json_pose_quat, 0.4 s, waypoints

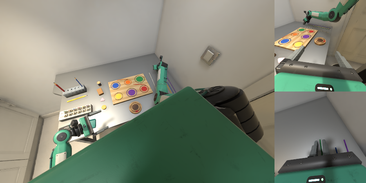R 690 -639 816, 66 -26 -70, -37 -93 0, 15. L 379 63 944, 5 -95 -32, -99 -1 -12, 110. Base. Camera 113 -36 1544, 47 -29 -84, -52 -85 0
{"right": {"position": [0.690, -0.639, 0.816], "rotation": [0.072, 0.907, -0.171, 0.378], "gripper": 0.015}, "left": {"position": [0.379, 0.063, 0.944], "rotation": [0.374, 0.550, -0.597, 0.447], "gripper": 0.110}, "base": [0.000, 0.000, 0.000]}

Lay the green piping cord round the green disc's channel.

{"right": {"position": [0.689, -0.640, 0.812], "rotation": [0.076, 0.907, -0.170, 0.377], "gripper": 0.008}, "left": {"position": [0.380, 0.063, 0.944]}}
